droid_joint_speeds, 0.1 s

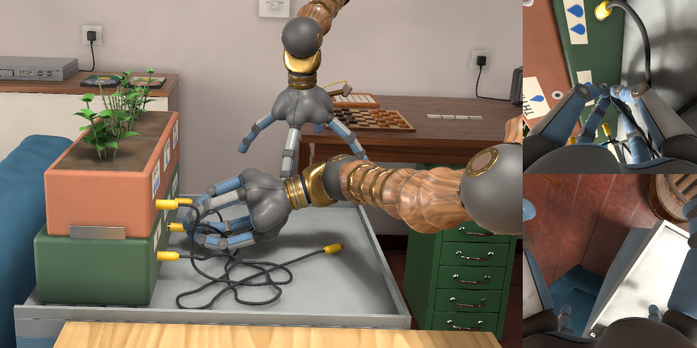R joints 33 88 -114 106 80 -80 -5, 602 -166 87, -4 -22 -97, 18 96 -22, 195, tips 0 -136 159, 137 0 162, 0 138 162, -139 0 162. L joints 53 50 -116 103 -28 -70 140, 768 169 48, 93 13 -35, -14 -74 -66, 3, tips 0 12 178, 10 1 177, -2 -11 176, -12 3 175. Torso joints 360. Camera 495 1308 510, 13 -95 -30, -99 -14 3

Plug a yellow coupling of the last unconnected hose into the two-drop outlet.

[0.00, 0.00, 0.00, 0.00, 0.00, 0.00, 0.00, 0.00, 0.000, 0.000, 0.000, 0.000, 0.000, 0.000, 0.000, 0.000, 0.000, 0.000, 0.000, 0.000, 0.04, 0.00, -0.02, 0.02, -0.01, 0.01, 0.00, 1.00, 0.000, 0.000, 0.000, 0.000, 0.000, 0.000, 0.000, 0.000, 0.000, 0.000, 0.000, 0.000, 0.000]
